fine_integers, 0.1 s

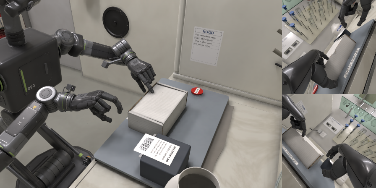R 518 -53 1019, 76 17 -63, 56 31 77, 43, tips 15 16 124, 24 74 125, 6 74 125, -10 40 66, -21 39 60. L 541 157 993, 58 -12 -80, -64 55 -54, 55, tips 15 1 124, 15 -95 125, 6 -44 74, -10 -40 66, -21 -39 60. Base. Camera 879 -538 1542, -38 71 -59, 89 46 -1
51806,-5273,101928,13228,19958,8238,4267,1502,1637,12414,2363,7417,12541,639,7390,12531,-980,3983,6597,-2141,3865,5971,54071,15736,99317,-11814,23102,-5326,5505,1450,87,12414,1492,-9470,12537,624,-4365,7448,-951,-3984,6579,-2086,-3943,5951,0,0,0

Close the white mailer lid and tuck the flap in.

54286,-7383,101835,14315,18899,8325,3650,1502,2337,12314,2363,7117,12441,639,7190,12431,-987,4046,6513,-2141,3865,5871,53995,15459,100371,-12662,22919,-5410,5421,1445,108,12410,1521,-9206,12524,626,-4367,7459,-956,-3975,6566,-2153,-3948,5891,-7,3,0
